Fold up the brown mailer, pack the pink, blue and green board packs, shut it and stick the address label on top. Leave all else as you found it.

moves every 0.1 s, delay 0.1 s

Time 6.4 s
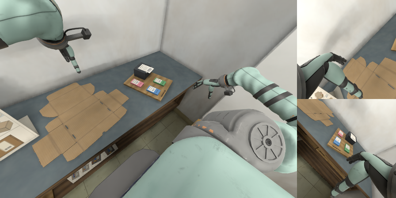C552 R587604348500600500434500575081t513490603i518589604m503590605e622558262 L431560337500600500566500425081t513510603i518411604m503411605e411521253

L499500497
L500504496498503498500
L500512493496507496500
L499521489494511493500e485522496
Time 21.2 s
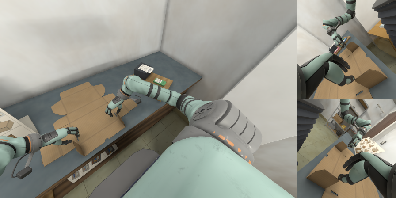C552 R462621321484598490417481447019t513524605i518556605m503556605e556601326 L420622285512598514438518424020t513477604i518444605m504444605e397599192

R486502552500509501500 L451502519501491499500
R486503551500510502500 L451503519502490500500
R486504551500510502500 L451504518502490500500
R486506550501510502500 L452506518502490500500
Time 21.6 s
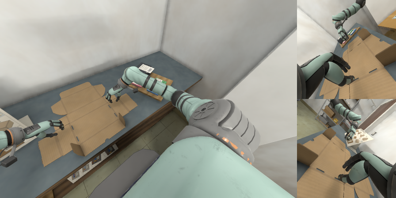C552 R456623344481598490411479460020t513523605i518556605m503556605e550598329 L398623294511598518450521416020t513477604i518444605m504444605e396596197

R485510549501510501500 L454511519502490500500
R486521543501509501500 L460522518501491501500
R487531534501508501500 L469532516501492501500
R491533521501506500500 L482533511500495501500
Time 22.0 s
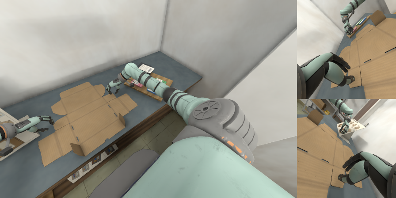C552 R449631364478597492407477472020t513523605i518556605m503556605e538595331 L379631302510597520461523411020t513477604i518444605m504444605e396594207

R495529509 L493528506500497501500
R498516501 L499515502
R500504499 L501504500
hold
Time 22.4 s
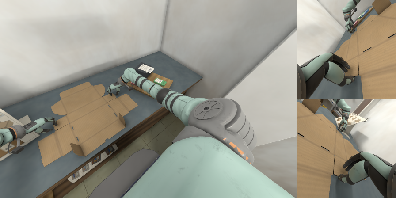C552 R447641368478597493406477475020t513523605i518556605m503556605e530595329 L376641305509597521465523409020t513477604i518444605m504444605e399596214

hold
R499502497 L503502501
R498504495 L505504502
R497503495 L506503502
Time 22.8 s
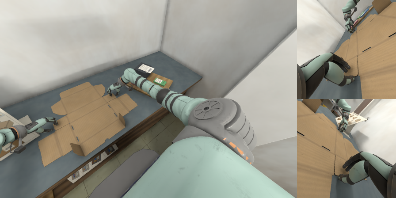C552 R446642368478597494406478475020t513523605i518556605m503556605e529596329 L376642305509597521465523409020t513477604i518444605m504444605e400596214

R497500495 L506500503
R496499494 L506499503
R495498495t500501500 L506498504
R496495496 L505494503t502498500
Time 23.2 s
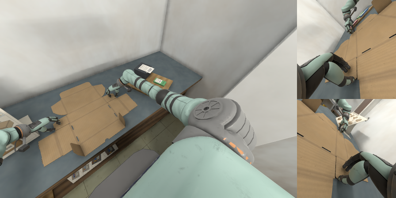C552 R445642366479598494406478475023t511520605i518556605m503556605e528596329 L378643307508597521465523409022t511479604i518444605m504444605e400597215

R498490497500500501500t502504499 L503490502
R498484497499500503500t503507499 L503484501502500500500t504493500
R498480495499500505500t504508499 L505480502504500499500t504492499
R496478493498500507500t505510498 L507478503507500497500t505490499
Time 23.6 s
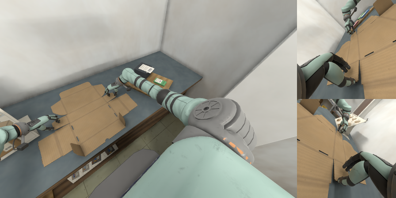C552 R444638365477597494406476475026t510517605i518556605m503556605e530596328 L379638307508597522465524409026t510483605i518444605m504444605e400596214

R495478492497500509500t506511498 L508479504509500496500t506488498
R493481491497501510500t506513498 L509482506510500496500t507487498
R495487494497501510500t507514498 L507486504510500496500t507486498
R509496507497500508500t508515497 L493496492508500496500t508484497
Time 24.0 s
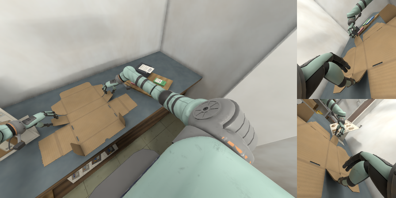C552 R441629363465593492410464477026t509518605i518556605m503556605e532598329 L382629310513593534466536413026t510483605i518444605m504444605e400597212

R523507520498500505500t508514497 L478507480505500497500t508486497
R523519520499500503500t502503500 L477518479t502496499
R515526512t498495502 L486526486t497505501
R507524504t496492502 L495525493t496508502
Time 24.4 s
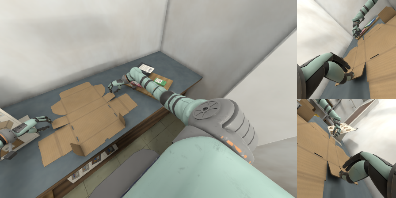C552 R449635370459590489412457477013t516530603i518556605m503556605e534598328 L374635303516591539467542416012t517469603i518444605m504444605e400599209

R502518499 L500518498
R500509498 L502509500t498504501
L501502499
hold
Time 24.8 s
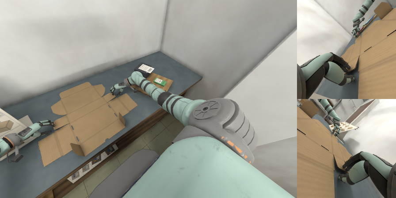C552 R450642370459590489413457477019t513524604i518556605m503556605e531599327 L374642303516590540467543416019t513476605i518444605m504444605e402600211

hold
R490499490 L510499508500499500500
R481498482 L519498516
R484493485 L517493513500499500500t500502500
R491486491500500499500 L510486508
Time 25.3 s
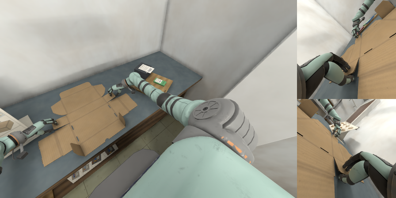C552 R445642367459591489412458477020t512523604i518556605m503556605e530600326 L378642306515591539468542415020t512477605i518444605m504444605e404601213

R493481492 L509481506499500501500
R491478491501499498500 L510478507498501501500t500499500
R484477484502494496500 L518477514497506501500
R476479476502489494500t501501500 L526478522495511502500t501498500
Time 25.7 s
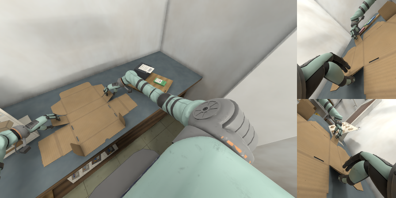C552 R441635363461592490412460477021t512522604i518556605m503556605e531600326 L382635310514592538468540414022t512479605i518444605m504444605e403600212

R471488473502488492500 L530488526492512504500
R470498472503490491500t501502500 L531498527491510505500t501497499
R473509474504495491500t501502500 L528509524491505505500t501497499
R478517478504499492500 L523517520492501505500
